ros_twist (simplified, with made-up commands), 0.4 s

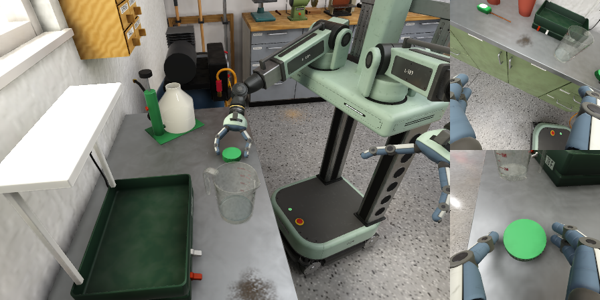R 613 73 924, 44 69 -57, 88 -46 11, 88, tips 0 -53 146, 12 52 147, -12 51 147. L 416 539 1102, 74 -4 -68, 7 -99 14, 126, tips 0 93 134, 12 -92 135, -12 -92 135. Camera 896 791 1537, -27 -74 -62, -93 37 -4

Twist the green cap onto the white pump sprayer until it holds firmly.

right_twist: {linear: {x: 0.000, y: 0.000, z: 0.000}, angular: {x: 0.00, y: 0.00, z: 0.00}}
right_gripper: {position: 0.063}
right_thumb: {thumb_x: 0.000, thumb_y: 0.037, thumb_z: -0.001}
right_index: {index_x: 0.000, index_y: -0.029, index_z: 0.000}
right_middle: {middle_x: 0.000, middle_y: -0.029, middle_z: 0.000}
left_twist: {linear: {x: 0.000, y: 0.000, z: 0.000}, angular: {x: 0.00, y: 0.00, z: 0.00}}
left_gripper: {position: 0.126}
left_thumb: {thumb_x: 0.000, thumb_y: 0.000, thumb_z: 0.000}
left_index: {index_x: 0.000, index_y: 0.000, index_z: 0.000}
left_middle: {middle_x: 0.000, middle_y: 0.000, middle_z: 0.000}
